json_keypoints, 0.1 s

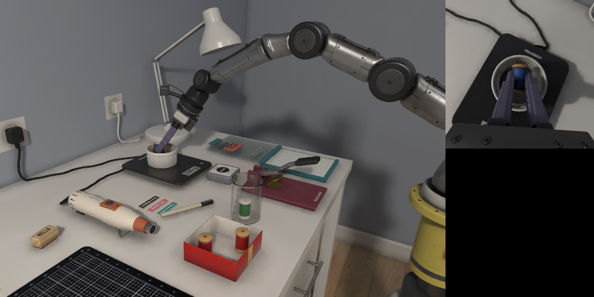R 731 37 66, 52 21 -83, 37 -93 0, 16. Camera 125 757 432, 45 -81 -37, -87 -49 3
{"arm": {"points": [668.5, 11.4, 165.8, 724.3, 53.2, 66.5, 737.5, 20.2, 66.4]}}

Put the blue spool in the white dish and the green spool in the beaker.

{"arm": {"points": [669.3, 11.5, 150.6, 726.5, 50.1, 51.4, 737.2, 23.5, 51.4]}}
